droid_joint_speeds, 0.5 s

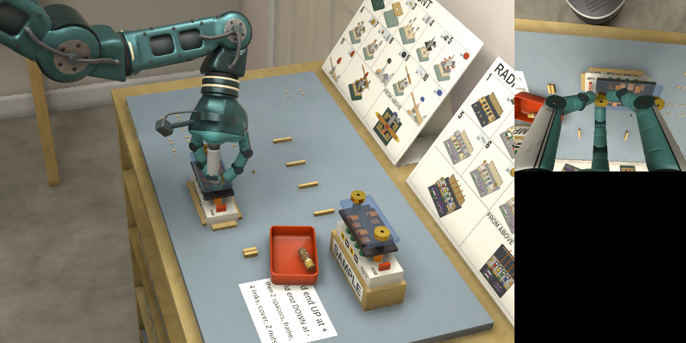R joints 15 39 49 -33 -111 -59, 506 -173 938, 0 0 -100, 79 61 0, 17, tips 0 -17 151, 17 10 152, -13 7 151. Torso joints 824. Base. Camera -174 -954 1737, 56 57 -61, 72 -69 2

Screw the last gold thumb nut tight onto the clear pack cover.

[-0.05, -0.22, 0.41, -0.21, 0.26, -0.71, 0.83, 0.000, -0.020, 0.004, 0.019, 0.013, 0.006, -0.019, 0.010, 0.005, 0.000, 0.000, 0.000, 0.000]
